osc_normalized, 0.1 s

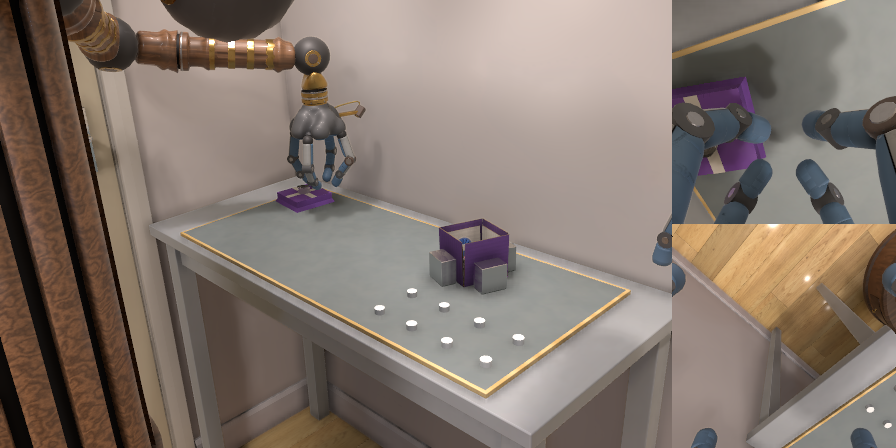R 482 -572 242, 0 0 -100, 0 100 0, 195, tips 0 -110 179, 109 0 179, 0 109 179, -109 0 179. L 673 415 88, 0 -1 -100, 48 -88 1, 43, tips 0 34 177, 28 0 176, 0 -28 176, -29 0 176. Camera -241 -773 598, 57 72 -39, 76 -64 -7

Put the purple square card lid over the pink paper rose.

[0.000, 0.002, 0.001, 0.000, 0.000, 0.000, -1.00, 0.000, 0.000, 0.000, 0.000, 0.000, 0.000, 0.000, 0.000, 0.000, 0.000, 0.000, 0.000, 0.006, 0.140, -0.019, -0.005, 0.003, 0.068, 0.45, 0.000, -0.008, 0.000, 0.000, 0.000, 0.000, 0.000, 0.000, 0.000, 0.000, 0.000, 0.000]
